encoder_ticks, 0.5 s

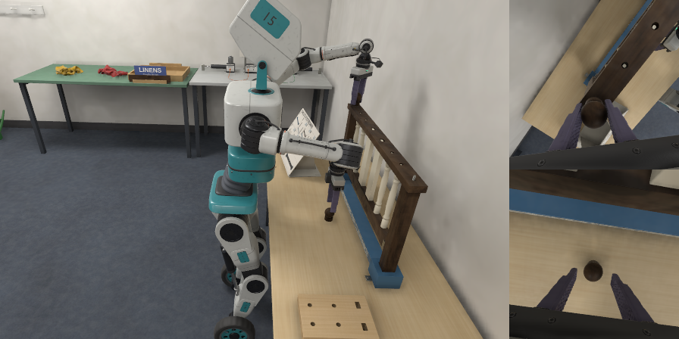R joints 84 11 -114 91 -97 66 84, 409 -16 85, 0 -1 -100, -1 -100 1, 68. L joints 122 38 -109 58 -70 105 -27, 551 343 460, 0 0 -100, -71 -70 0, 44. Torso joints 385. Base. Camera 38 -1260 958, 1 87 -49, 100 0 3
3007,2172,753,3087,944,2796,3000,68,3431,2479,812,2707,1253,3237,1740,44,385,0,0,2048

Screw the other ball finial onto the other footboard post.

2976,2166,741,3061,927,2772,2990,68,3431,2478,812,2706,1253,3238,1740,34,385,0,0,2048
